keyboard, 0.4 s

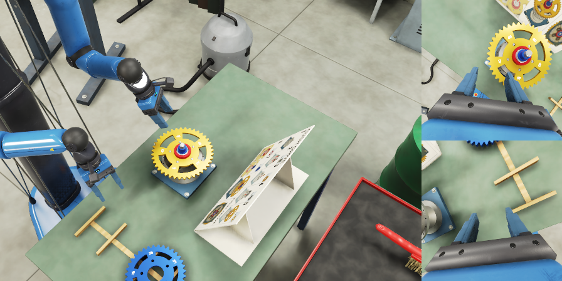R -310 1210 657, 33 91 -26, -80 13 -58, 60. L -139 1107 883, 42 91 -6, -15 0 -99, 60. Base. Camera 2179, 1 82 58, 100 -1 0

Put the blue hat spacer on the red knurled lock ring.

L> a47 f28 w74 i2 q2
